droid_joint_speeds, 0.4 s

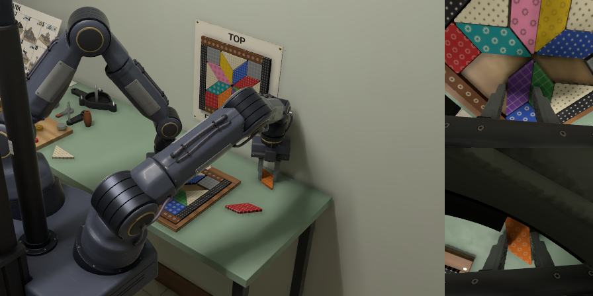R joints 7 63 14 58 -36 65 -15, 631 -211 18, 0 0 -100, 52 -86 0, 34. L joints -54 54 -21 106 3 35 83, 364 -49 28, 0 0 -100, 71 -71 0, 40. Torso joints 493. Camera -583 -902 991, 69 49 -54, 61 -79 5

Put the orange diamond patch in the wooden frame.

[-0.01, -0.15, 0.08, 0.18, -0.04, 0.03, 0.19, 0.74, -0.02, -0.17, -0.06, 0.09, -0.02, 0.08, 0.00, 0.46, 0.003]
